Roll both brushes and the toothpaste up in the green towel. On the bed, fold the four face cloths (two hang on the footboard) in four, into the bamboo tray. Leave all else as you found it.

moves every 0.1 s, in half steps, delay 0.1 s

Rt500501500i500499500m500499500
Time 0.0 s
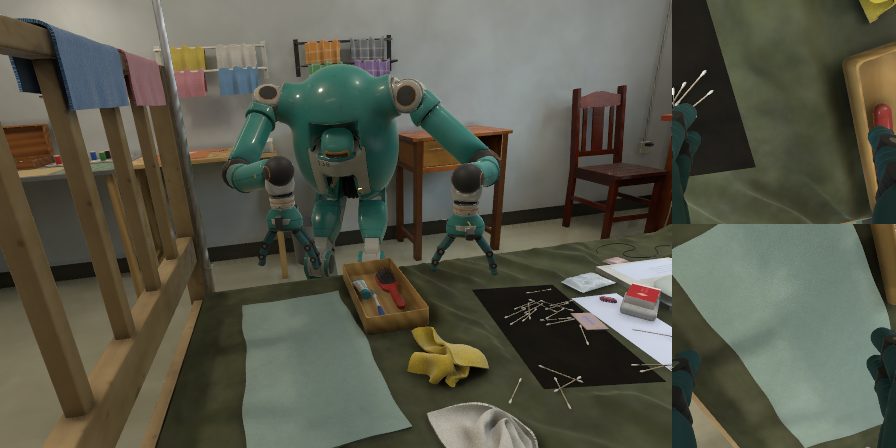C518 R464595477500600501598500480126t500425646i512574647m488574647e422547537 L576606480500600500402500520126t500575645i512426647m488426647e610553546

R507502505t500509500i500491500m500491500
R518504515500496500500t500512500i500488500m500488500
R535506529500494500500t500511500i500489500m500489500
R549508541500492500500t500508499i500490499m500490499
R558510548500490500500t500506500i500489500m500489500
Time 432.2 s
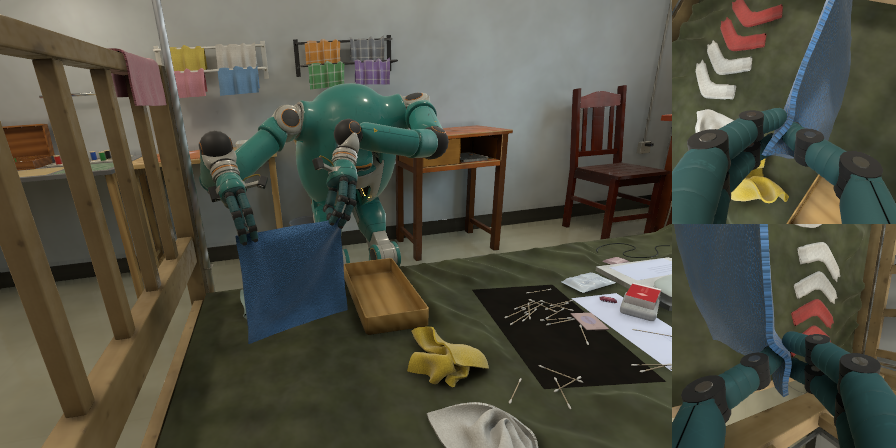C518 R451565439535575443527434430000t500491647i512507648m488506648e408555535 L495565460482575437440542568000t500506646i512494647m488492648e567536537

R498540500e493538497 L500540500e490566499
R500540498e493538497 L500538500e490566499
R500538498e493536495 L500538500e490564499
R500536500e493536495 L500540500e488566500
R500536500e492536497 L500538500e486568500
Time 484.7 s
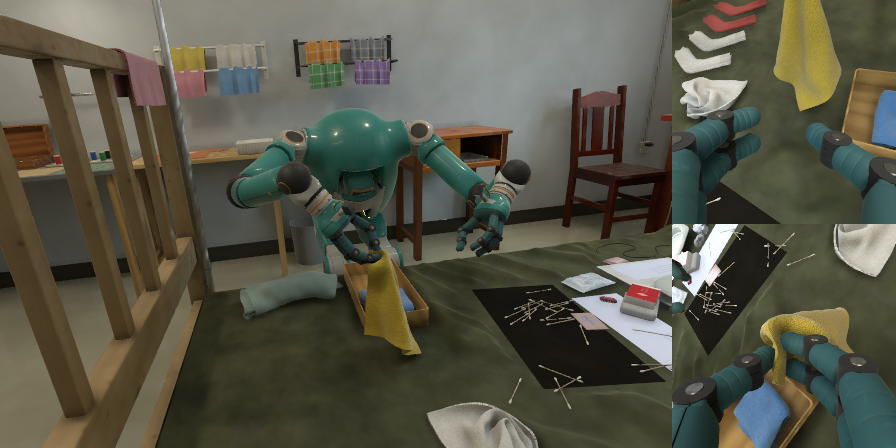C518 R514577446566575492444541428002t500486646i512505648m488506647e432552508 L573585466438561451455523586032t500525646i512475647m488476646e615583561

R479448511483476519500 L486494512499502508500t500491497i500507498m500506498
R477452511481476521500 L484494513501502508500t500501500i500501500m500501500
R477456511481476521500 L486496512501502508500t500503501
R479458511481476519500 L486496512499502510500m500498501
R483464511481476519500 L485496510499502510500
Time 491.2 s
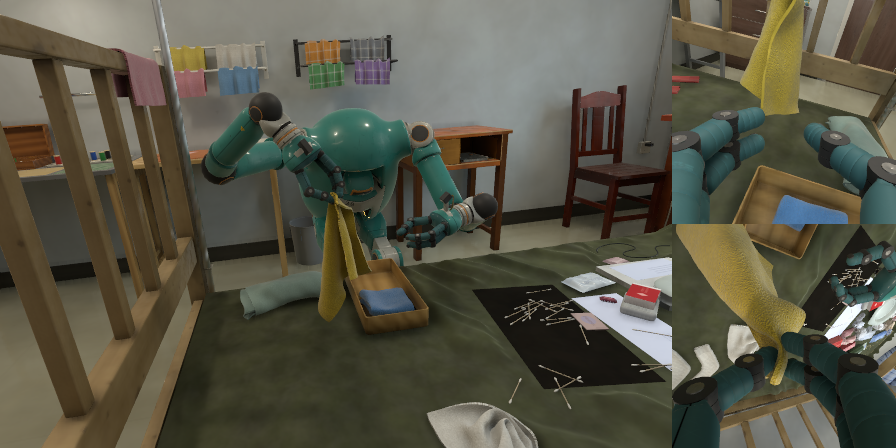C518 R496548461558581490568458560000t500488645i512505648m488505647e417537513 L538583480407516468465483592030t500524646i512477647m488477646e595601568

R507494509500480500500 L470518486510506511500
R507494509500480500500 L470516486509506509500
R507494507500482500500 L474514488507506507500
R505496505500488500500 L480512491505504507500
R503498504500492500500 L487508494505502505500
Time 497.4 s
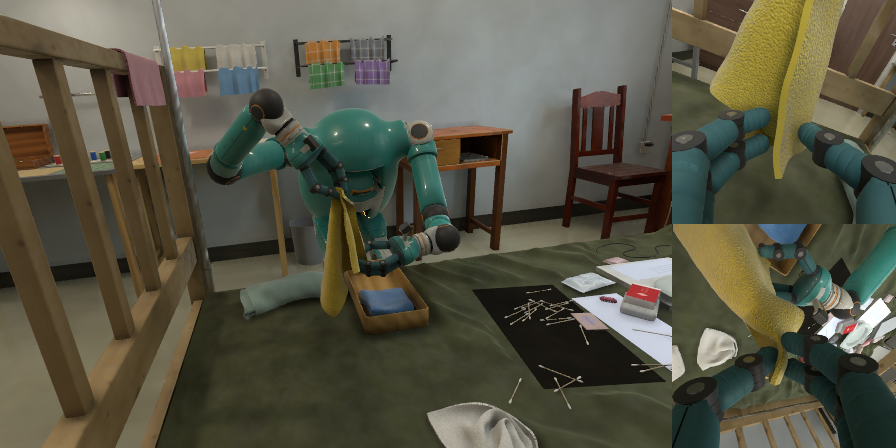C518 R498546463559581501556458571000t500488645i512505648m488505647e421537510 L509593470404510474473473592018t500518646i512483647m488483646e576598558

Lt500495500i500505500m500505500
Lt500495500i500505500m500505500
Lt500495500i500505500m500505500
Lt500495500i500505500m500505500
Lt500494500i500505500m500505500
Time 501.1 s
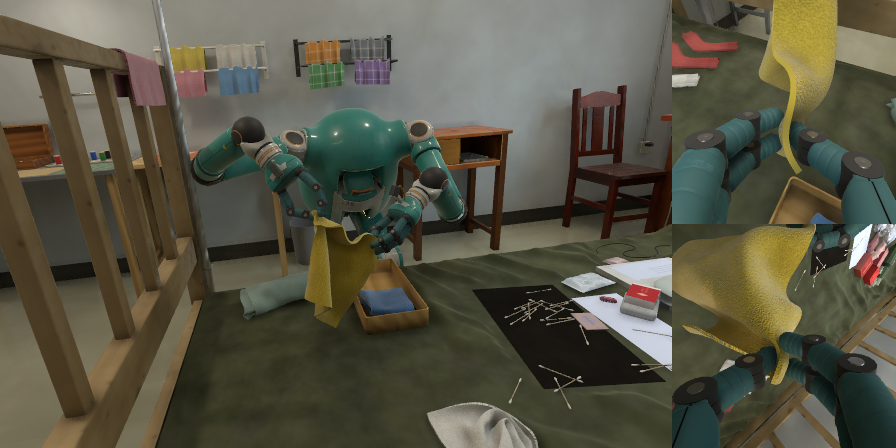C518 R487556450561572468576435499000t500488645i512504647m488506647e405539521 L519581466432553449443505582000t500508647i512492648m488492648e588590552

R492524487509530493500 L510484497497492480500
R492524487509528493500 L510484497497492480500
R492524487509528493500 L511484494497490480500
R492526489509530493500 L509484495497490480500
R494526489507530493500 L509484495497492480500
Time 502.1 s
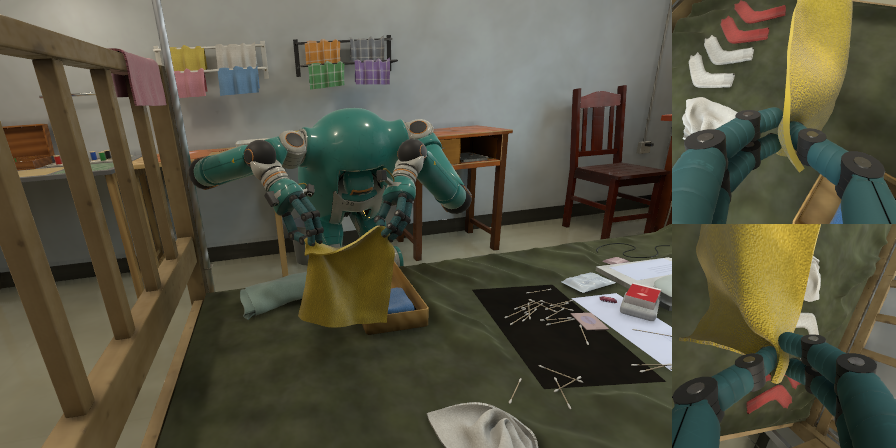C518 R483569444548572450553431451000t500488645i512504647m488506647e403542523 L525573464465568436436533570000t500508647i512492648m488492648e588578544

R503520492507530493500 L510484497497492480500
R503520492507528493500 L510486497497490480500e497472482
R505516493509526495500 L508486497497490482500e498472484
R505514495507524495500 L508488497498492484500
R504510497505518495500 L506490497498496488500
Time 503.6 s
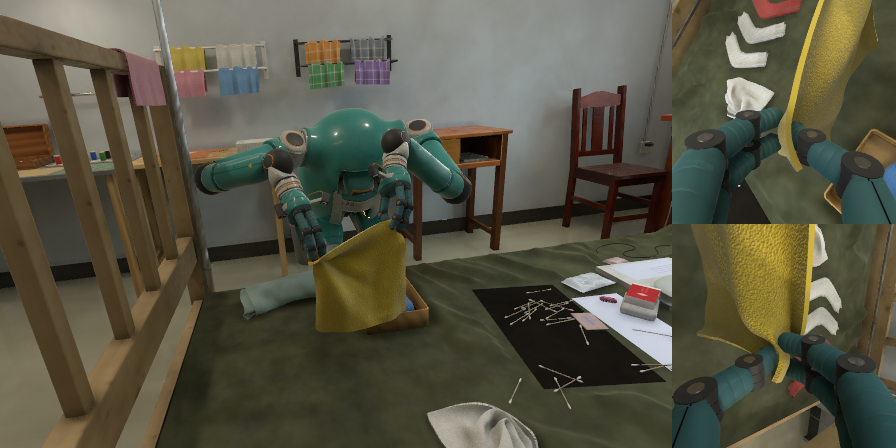C518 R485575441535574443527434430000t500488645i512503647m488506647e407546520 L528568462488571431438549562000t500508647i512492648m488491648e586569538

hold
hold
hold
hold
hold
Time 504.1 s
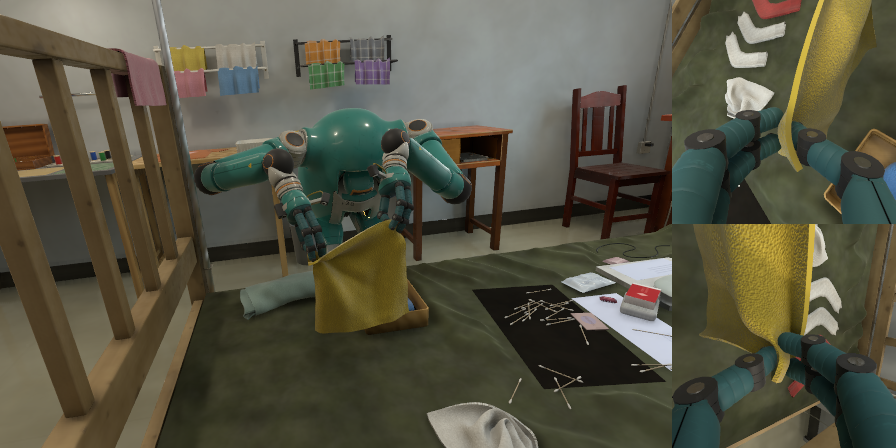C518 R485575441535574443527434430000t500488645i512503647m488506647e407546520 L529568462488571431438549562000t500508647i512492648m488491648e586569538

hold
hold
hold
hold
hold
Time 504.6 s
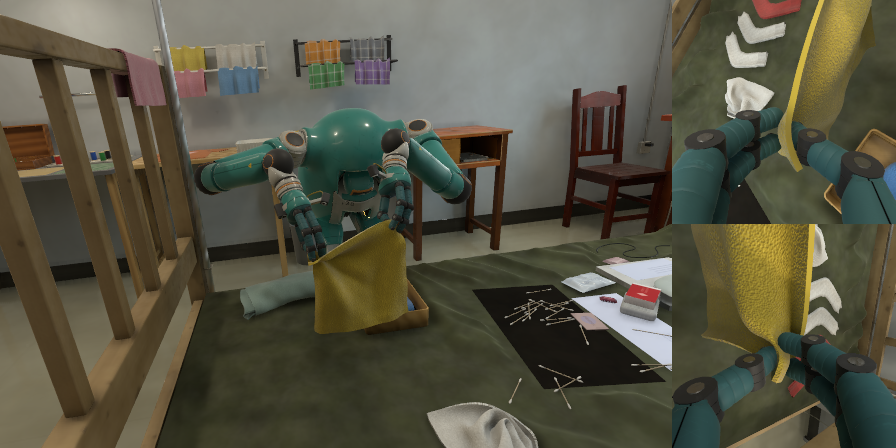C518 R485575441535574443527434430000t500488645i512503647m488506647e407546520 L529568462488571431438549562000t500508647i512492648m488491648e586569538

hold
hold
Re504514499
Re510540499
Re518558497
Re524564499
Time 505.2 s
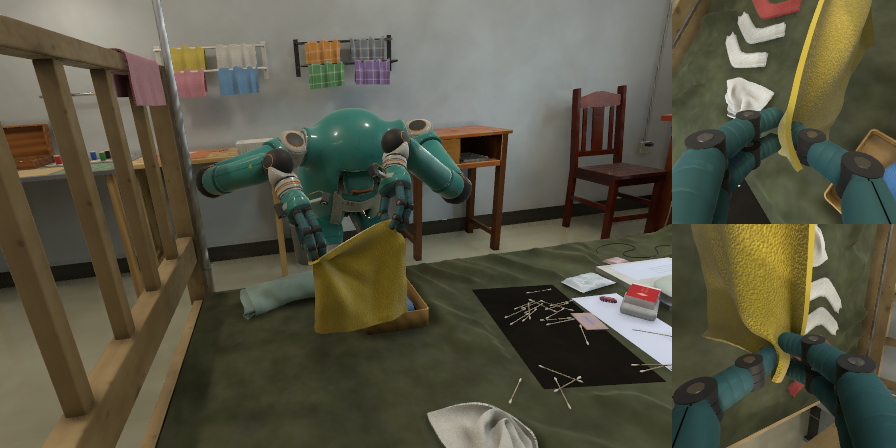C518 R485575441535574443527434430000t500488645i512503647m488506647e408549520 L529568462488571431438549562000t500508647i512492648m488491648e586569538

R498500500e530564500
Re536566499
Re542566498
Re548562499
R498500498500502500500e555558500
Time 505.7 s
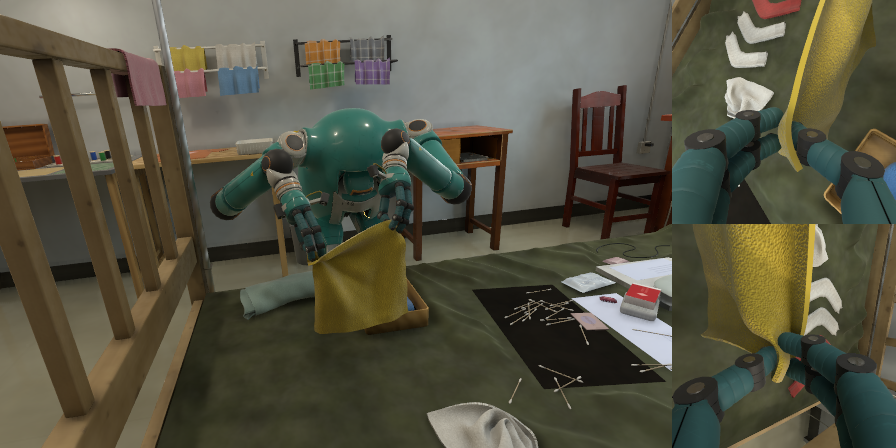C518 R485575441535574443527433431000t500488645i512503647m488506647e419570520 L529568462488571431438549562000t500508647i512492648m488491648e586569538

Re559554500
R500504500e563550499
R500502500e565544501
Re567538500
R498500500e549524501
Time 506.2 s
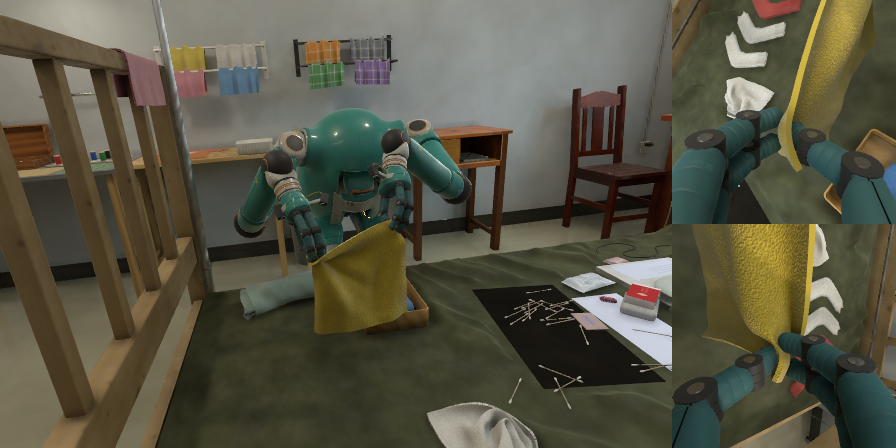C518 R485575441535574443527433431000t500488645i512503647m488506647e432581520 L528568462488571431438549562000t500508647i512492648m488491648e586569538

R500502500
hold
hold
R500500500502500500500
hold
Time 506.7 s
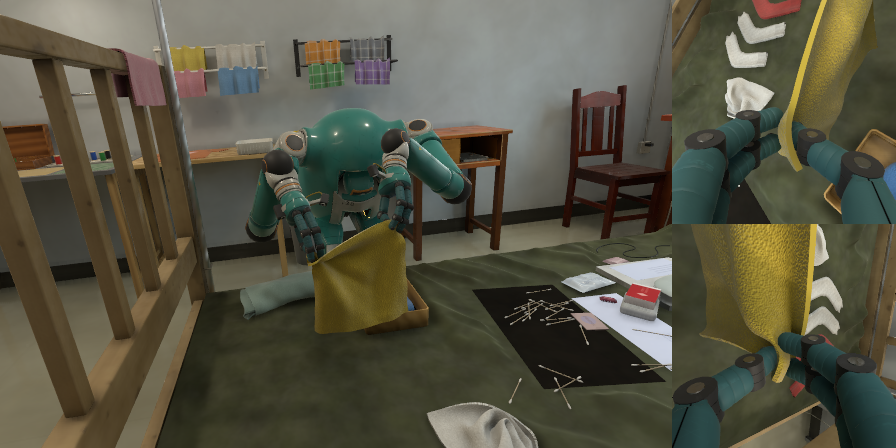C518 R485575441535574442527433431000t500488645i512503647m488506647e438585521 L528568462488571431438549562000t500508647i512492648m488491648e586569538

R493500497 L496498501
R483500494 L486500498
R469500492 L471500492
R456502488 L458500488502502500500
R448504487 L450502489
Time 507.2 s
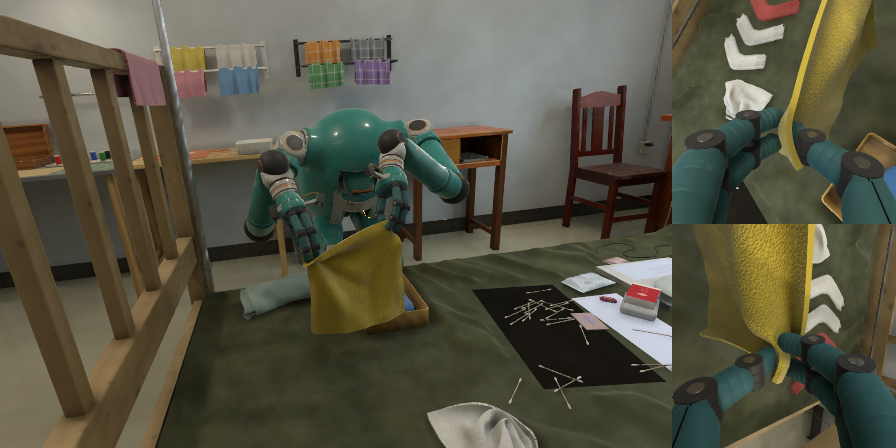C518 R480575440535574443527434430000t500488645i512503647m488506647e435584521 L524568461488571431439549562000t500508647i512492648m488491648e581567537

R448504489 L450504489
R450506491 L452506491500500502500
R452506491 L452504493502502502500
R454508493 L455506496
R455508496 L457508498
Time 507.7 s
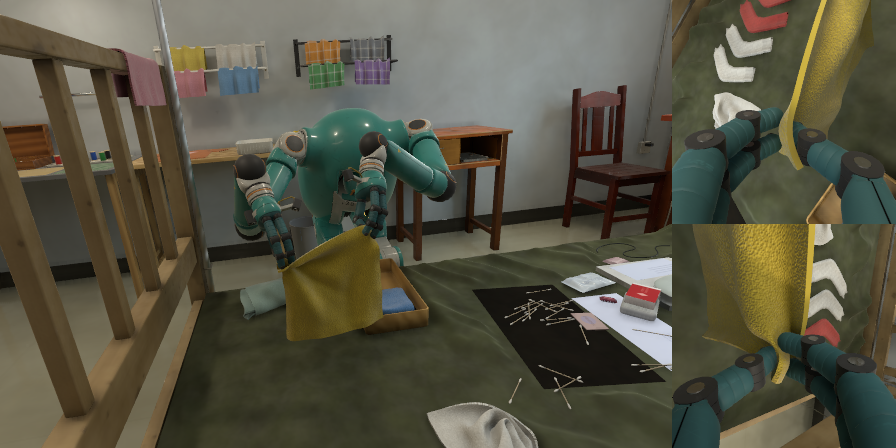C518 R468576437535574443527434430000t500488645i512503647m488506647e430583523 L512569458486572432439548563000t500508647i512492648m488491648e573565535

R458514500 L459512498500500502500
R460520500 L460518500502502502500
R462528500 L462528502e478502501
R464536501 L464536503e482508505
R466540505500502502500 L468540505502500502500
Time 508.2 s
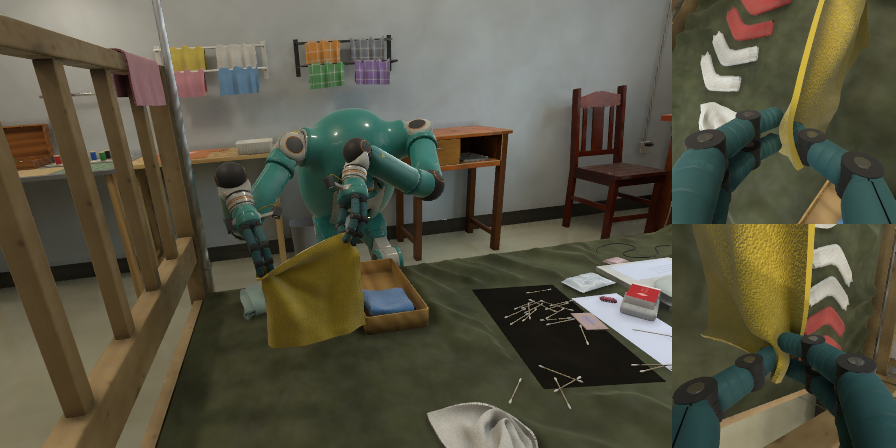C518 R457581437535574443527434430000t500488645i512503647m488506647e424585526 L501574458485573434440546565000t500508647i512492648m488492648e564564535

R471538508 L473538510
R476538516498500502500 L478538517502502502500
R481536525499500504500 L484536527
R487534532499500504500 L487536534502502502500
R487534538 L487536538
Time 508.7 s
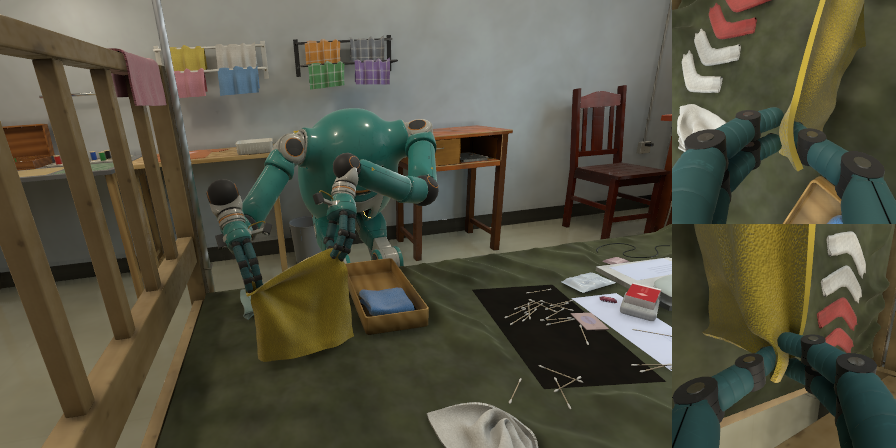C518 R449592441534575442528434431000t500488645i512503647m488506647e419592536 L494585462484574435440545566000t500508647i512492648m488492648e561571538

R487534538498500502500 L487536538
R487536534501500504500e496526539 L487536536502502500500
R487536532503500504500 L487536534
R486536530505500503500 L487534532502500500500
R484534531505500505500 L487534532
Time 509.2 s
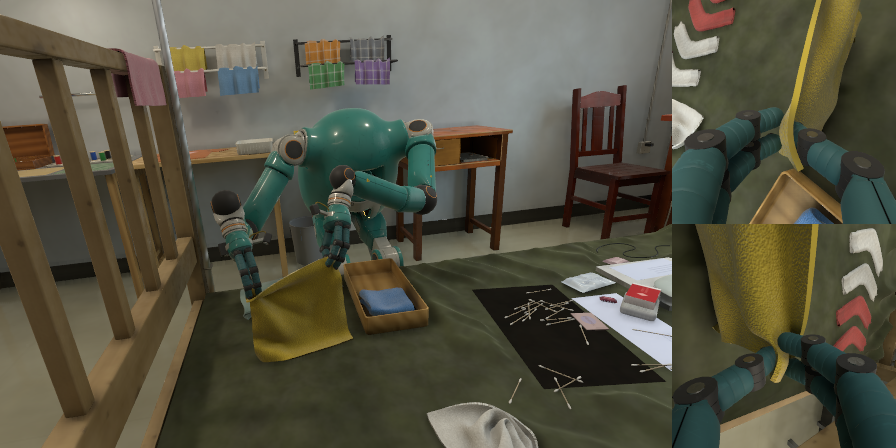C518 R446600450532575442530434431000t500488645i512503647m488506647e417597545 L490593471482575436440543568000t500508647i512492648m488492648e561577542

R484534531 L487536532e500520512
R485536533503502504500 L487536532500500498500
R484536531505502503500 L486534530
R486536530505500505500 L487536532502500498500
R486536530 L487536532
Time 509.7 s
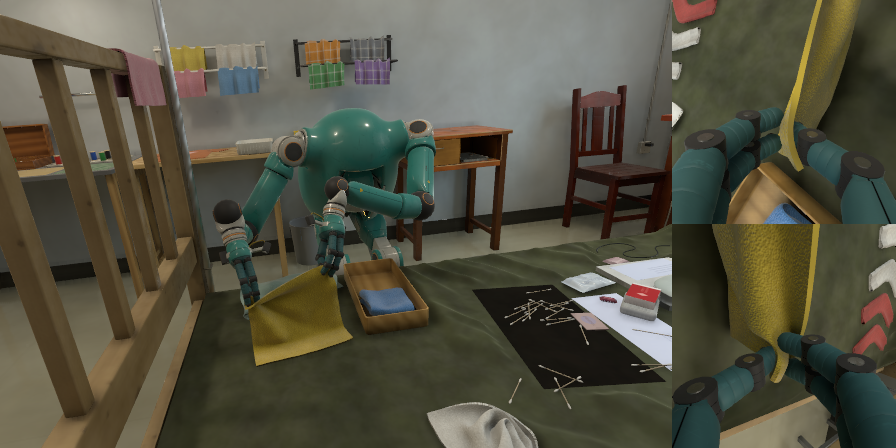C518 R442610458529578445532438428000t500488645i512503647m488506647e414601555 L486603479483575436441544568000t500508647i512492648m488492648e560583546

R486536530503500504500 L487536532
R484536531505500503500 L487536532
R484536531505500505500 L487536532
R486534530 L487536532502500498500
R486534528503500504500 L487534532e496514513
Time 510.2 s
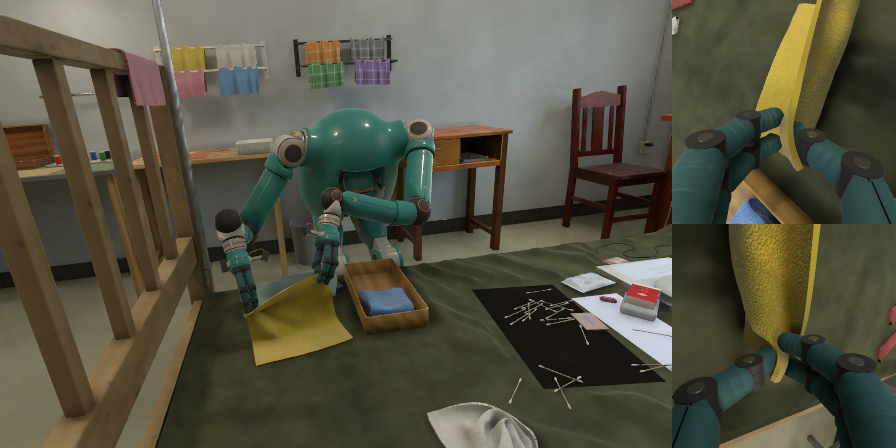C518 R438620467526581448535442427000t500488645i512503647m488506647e412604566 L482613489484576437441544568000t500508647i512492648m488492648e558590552

R486532526505500503500 L488532528e497512510
R489526522505500503500 L493526521
R492518515 L494520517
R495512509 L497510510
L499506504
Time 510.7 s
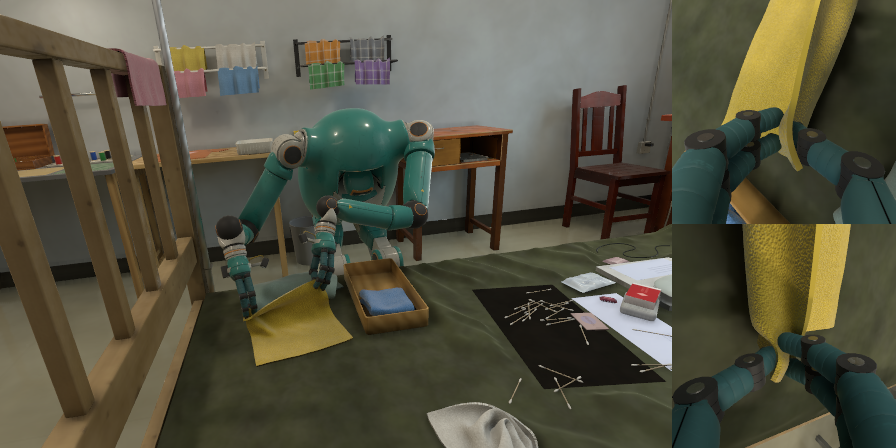C518 R435627473525583450536444425000t500488646i512503647m488506647e411605571 L479620494484576437441544568000t500508647i512492648m488492648e557593554

L500502502
hold
hold
R503498495502504502500 L505496495502504500500
R507496493503508504500 L510492488504508499500
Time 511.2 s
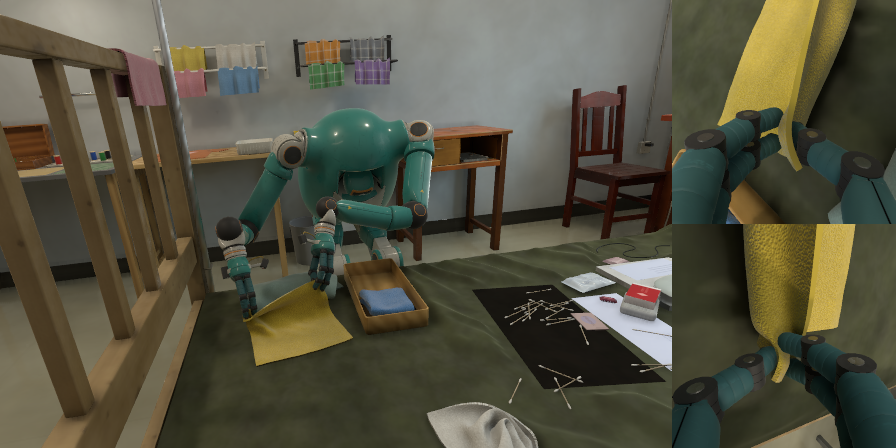C518 R435628474525583450536444425000t500488646i512503647m488506647e411605572 L479621495484577438442544568000t500508647i512492648m488492648e557593555

R510494488505512503500 L517488479506514501500
R514494484504514501500 L520490473507518503500
R512498482504510501500 L520496471509514505500
R510502484504504501500 L520506471509508505500
R508504487505502503500 L518514471508504503500
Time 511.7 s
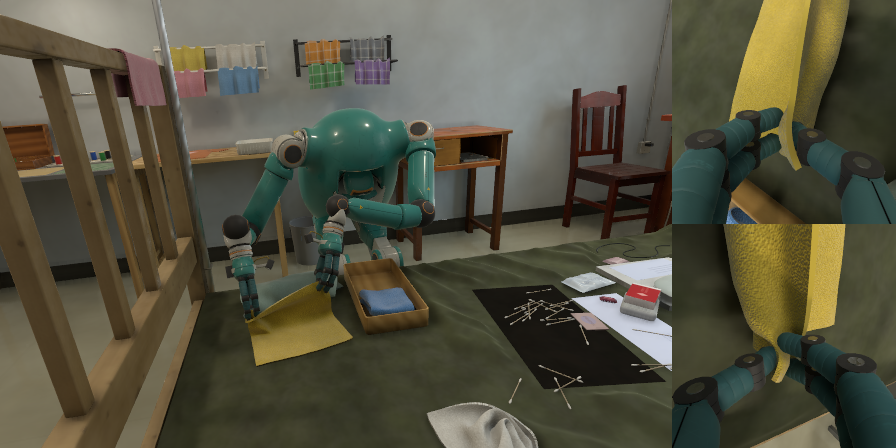C518 R438627470519586452530448420000t500488646i512503647m488506647e413605566 L483619488475580446449537578000t500508647i512492648m488492648e563591551

R510506486505500503500 L518520471507504503500
R510508486504500501500 L516524471507504503500e515492492
R508510487504500501500 L516528473508504503500
R508510487504500501500 L516526471508506503500
R508510487504500501500 L516526471507506503500
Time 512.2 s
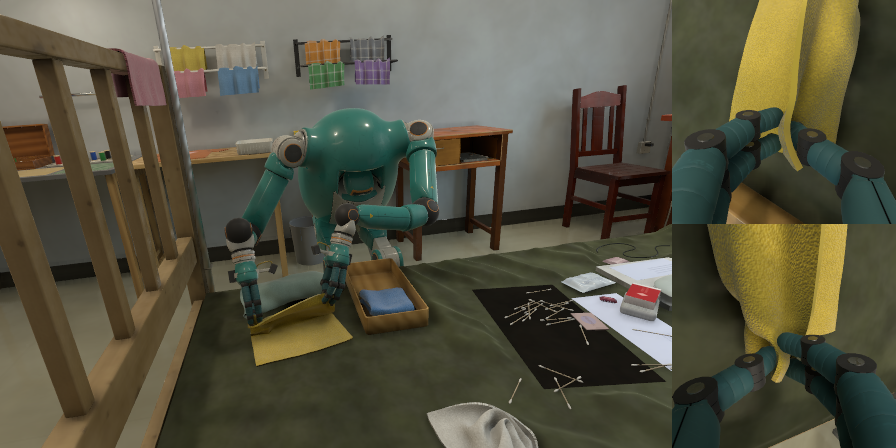C518 R440629467517588455531452418000t500488646i512503647m488506647e415605561 L487626481471583453452530582000t500508647i512492648m488492648e565589549

R508510487 L516524471507504503500
R508510489504500501500e516502484 L516524471507504503500
R508512489504500501500 L516522471507504503500
R508512489505500503500 L516520471507502503500
R508512487505500503500 L514518472506502501500
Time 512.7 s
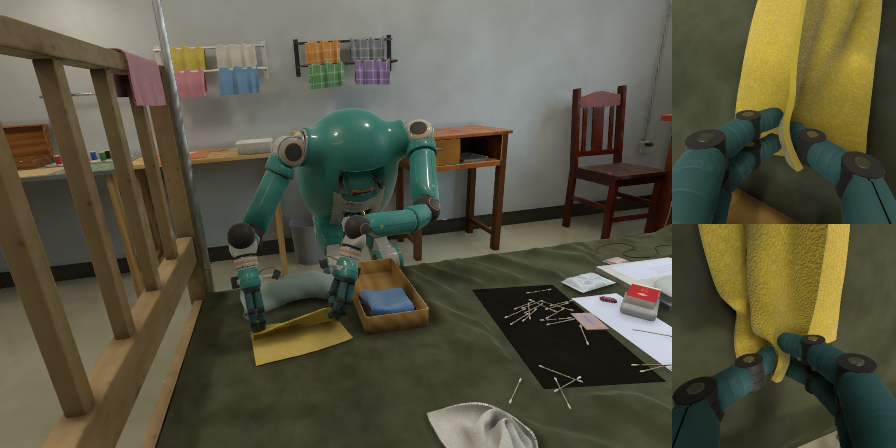C518 R442633464516590459532456416000t500488646i512503647m488506647e418605557 L490632474467585459454523586000t500508647i512492648m488492648e565587548

R508512487504502501500 L514520472506504501500
R508514489504500501500 L514518474505504503500
R507512491504500501500 L513514476505502503500
R503508492 L510512482504502501500
R503506493 L506508489
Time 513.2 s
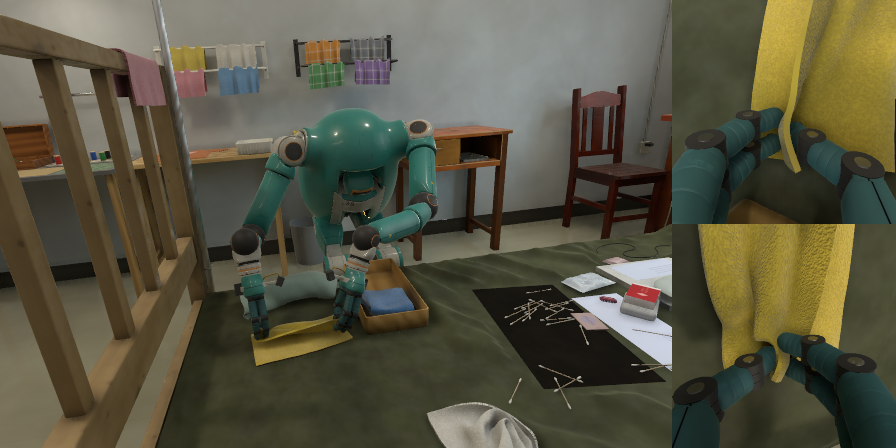C518 R444636461515591462532459415000t500488646i512503647m488506647e420604553 L493637468464586464456518588000t500508647i512492648m488492648e563584546

L505504493
hold
hold
hold
R499500496t500509496i500494497m500494496 Lt500491495i500507496m500507496
R501498492t500498499i500508500m500506499 L504502497t500503498i500496498m500496498
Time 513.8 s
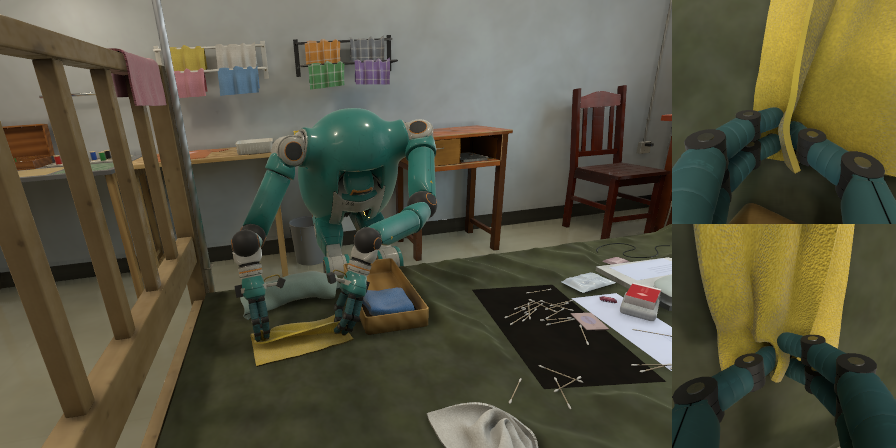C518 R444636460515591462532459415000t500488646i512503647m488506647e421604553 L494637467464586465456518588000t500508647i512492648m488492648e562583545

R503498490t500485500i500522500m500520500 Lt500517499i500484499m500484499
R503498492502500502500t500480500i500525500m500523500 L503500495t500521499i500480499m500480499
R505496491t500482500i500523500m500520500 Lt500519500i500482500m500482500
R504496489t500491500i500512500m500511500 L500500498t500511500i500491500m500490500
R504498489t500497500m500504500 L500502498t500507500m500496500
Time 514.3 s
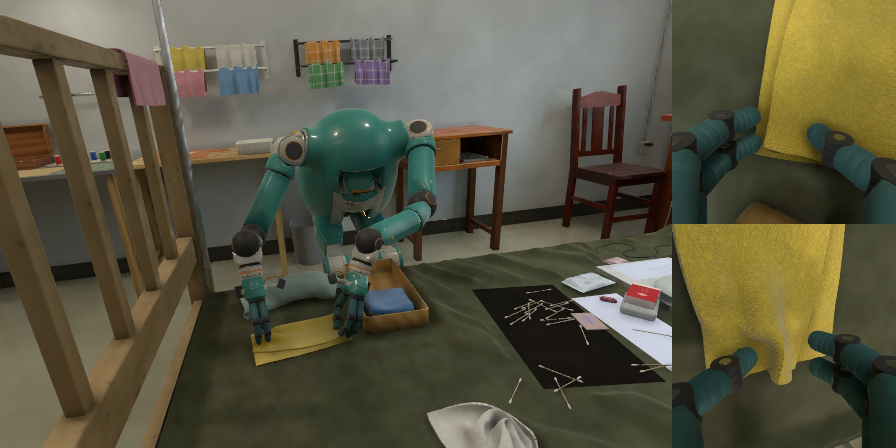C518 R445635458514592463532460414045t500468645i512530647m488530647e422603549 L494637466464586465456518588040t500529645i512472647m488472647e562582545

R504498489i500501500 L502500498
R505498491 L502500498
R505498491
R505498491 L500500498t500501500
R505498491 L501500496
